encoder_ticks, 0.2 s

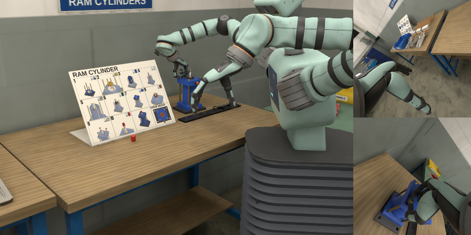R joints 116 76 -122 77 -122 130 -70, 477 -483 155, 0 0 -100, -81 -58 0, 5, tips 10 26 90, 15 50 91, 6 37 55. L joints 74 147 -50 132 129 -69 57, 329 437 308, 0 0 -100, -94 -35 0, 81, tips 13 10 103, 18 -89 104, 3 -90 105. Torso joints 203. Base. Camera 346 1296 576, 8 -94 -33, -100 -9 1
3362,2909,655,2920,661,3531,1249,5,10,26,90,15,50,91,6,37,55,2887,3721,1481,3545,3515,1259,2699,81,13,10,103,18,-89,104,3,-90,105,203,0,0,2048

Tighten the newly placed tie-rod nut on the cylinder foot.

3406,2969,643,3068,584,3413,1161,12,11,20,91,14,57,91,6,37,56,2887,3722,1481,3546,3515,1259,2699,81,13,10,103,18,-89,104,3,-90,105,203,0,0,2048
